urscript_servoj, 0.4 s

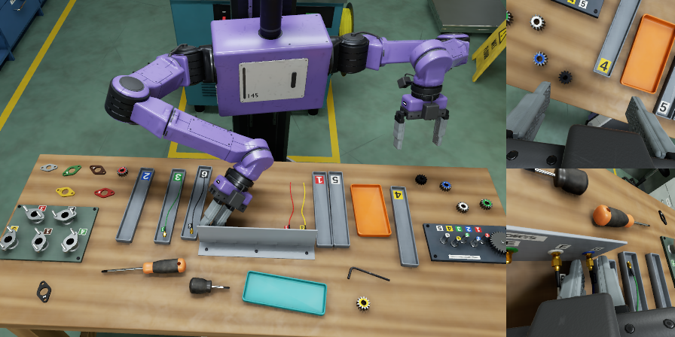R joints 115 33 60 115 -76 -128 117, 535 -218 40, 55 -63 -55, -12 -71 69, 20. L joints 103 86 109 128 -42 -122 85, 419 331 154, 37 0 -93, 0 -100 0, 94. Torso joints 565. Base. Camera 1093 -171 950, -62 7 -78, 12 99 0
servoj([2.0140, 0.5673, 1.0441, 2.0149, -1.3332, -2.2262, 2.0456]) # right
rq_move(202) # right
servoj([1.8037, 1.4950, 1.8974, 2.2340, -0.7379, -2.1274, 1.4782]) # left
rq_move(0) # left
set_torso([0.565])
set_base([0.000, 0.000, 0.0000])

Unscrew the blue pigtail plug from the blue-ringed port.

servoj([2.0415, 0.5657, 1.0262, 2.0628, -1.2999, -2.2389, 2.0922]) # right
servoj([1.8035, 1.4965, 1.8972, 2.2345, -0.7383, -2.1266, 1.4767]) # left
